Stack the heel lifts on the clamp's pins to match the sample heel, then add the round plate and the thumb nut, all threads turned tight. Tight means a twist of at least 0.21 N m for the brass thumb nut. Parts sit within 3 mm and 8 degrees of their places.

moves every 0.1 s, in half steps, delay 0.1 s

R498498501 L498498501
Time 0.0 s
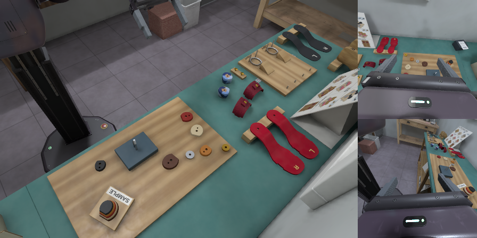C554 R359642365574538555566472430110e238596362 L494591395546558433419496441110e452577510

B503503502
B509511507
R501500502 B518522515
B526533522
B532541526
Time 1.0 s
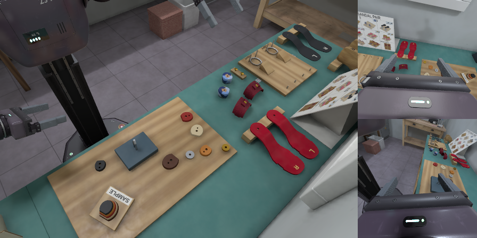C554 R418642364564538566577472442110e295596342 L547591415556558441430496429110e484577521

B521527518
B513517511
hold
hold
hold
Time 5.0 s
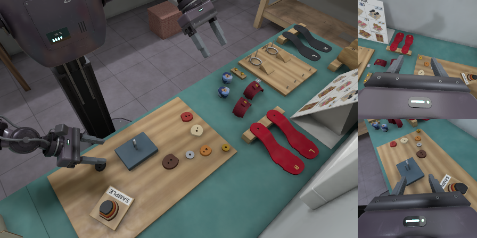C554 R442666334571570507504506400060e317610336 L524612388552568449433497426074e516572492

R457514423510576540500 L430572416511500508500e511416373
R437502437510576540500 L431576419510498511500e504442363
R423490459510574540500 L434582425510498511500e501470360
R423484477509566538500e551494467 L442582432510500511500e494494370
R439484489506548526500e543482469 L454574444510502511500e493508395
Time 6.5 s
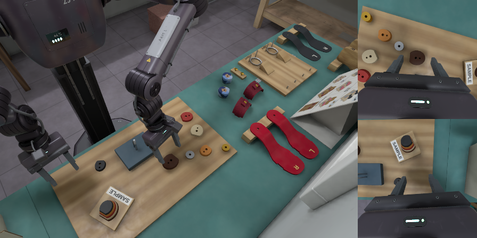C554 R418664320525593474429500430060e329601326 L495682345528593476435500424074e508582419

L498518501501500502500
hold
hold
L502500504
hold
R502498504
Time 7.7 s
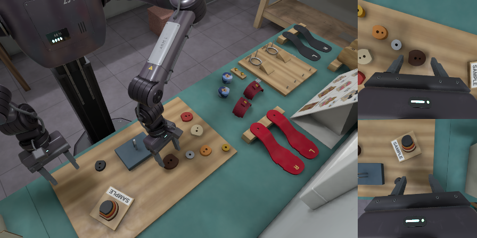C554 R418664320525593474429500430060e330601326 L495684345527593477435500424074e508583419

L501502502
L503508501
L503518501499502498500
L503528501
L503532501
L501530502
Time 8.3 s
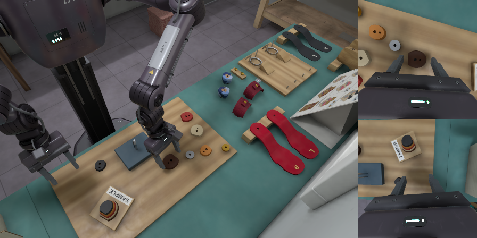C554 R419664321525593474429500430060e330601326 L496689345528593476434500425074e507587417

L501520502
L500510504500500500473
hold
hold
hold
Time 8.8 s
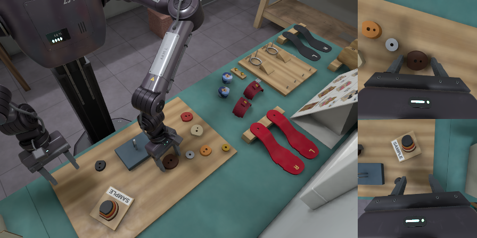C554 R419664321525593474429500430060e330601326 L496693345528593477434501425066e506589417

L501498502
hold
hold
L499490503
L499476503
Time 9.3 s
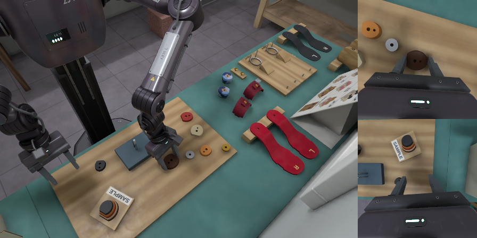C554 R419664320525593474429500430060e330601326 L496693345527593477434501425057e507588417

L497450504500504500500
L494428505500512500500e509456514
L484412508500528500500e513438527
L471408509500544500500
L461422512501560502500
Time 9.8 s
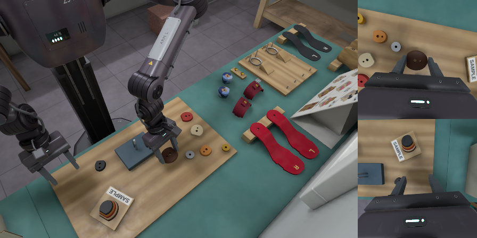C554 R418664320525593474429500430060e330601326 L493676345524593472423500436057e510576423

L454442515501572502500
L449470517500576500500
L447490518500576500500
L447498518501576502500e508490521
L448498520501576502500
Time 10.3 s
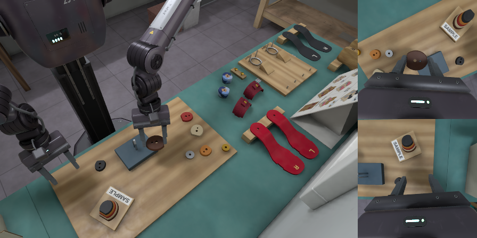C554 R419664321525593474429500430060e330601326 L479666349501593464400501499057e514569433

L447498523498576501500
L447500525498574501500
L453500522500570500500
L458500520500564500500
L471506514500548500500
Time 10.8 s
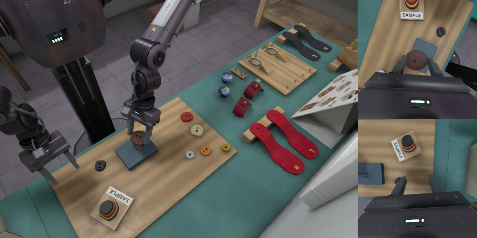C554 R419664321525593474429500430060e330601326 L466666355477593472422500563057e513568434

L483512510500530500500
L493510508500514500500
L497506504
L499502503
L500500504500500500500
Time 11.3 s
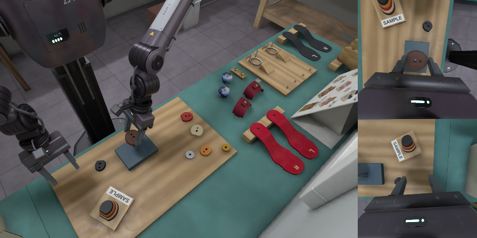C554 R419664321525593474429500430060e330601326 L462668356472593477436500577057e513568432

hold
L501498502
hold
hold
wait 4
L499502503
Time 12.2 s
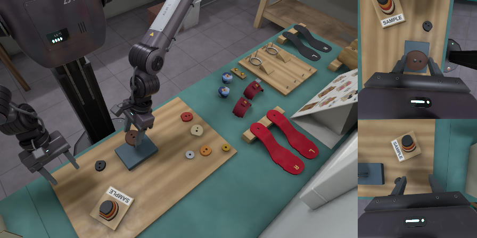C554 R419664321525593474429500430060e330601326 L462668356472593477436500577057e513568432

L497504504e497498495
L497508504
L499508503
L501510502
L501510502
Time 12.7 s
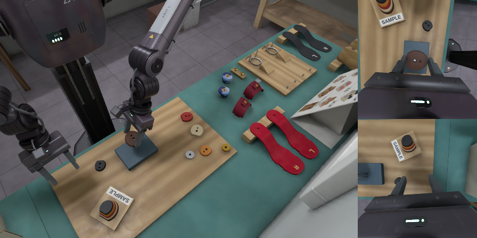C554 R418664321525593474429500430060e330601326 L462671356472593477436500577057e512569431

L500510504
L500510504
L499510503
L501510502
L501510502
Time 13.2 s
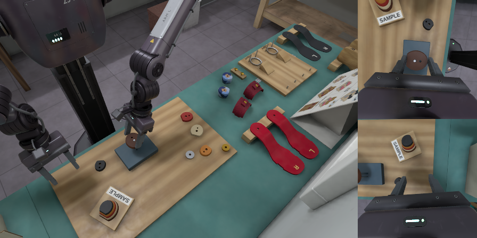C554 R419664321525593474429500430060e330601326 L462674356472593477436500577057e512571430

L499510503
L499510503
L500510504
L502510504
L501510502
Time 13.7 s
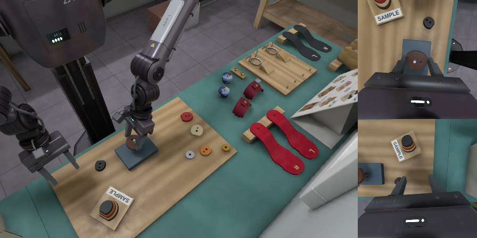C554 R419664321525593474429500430060e330601326 L462677356472593477436500577057e512573429

L499510503
L500510504
L500510504
L501510502
L501508502
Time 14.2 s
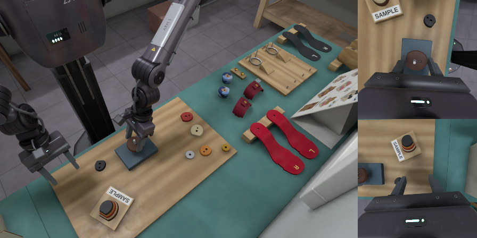C554 R419664321525593474429500430060e330601326 L462680356472593477436500577057e512574428

L499508503
L499510503
L499510503
L499510503
L501510502
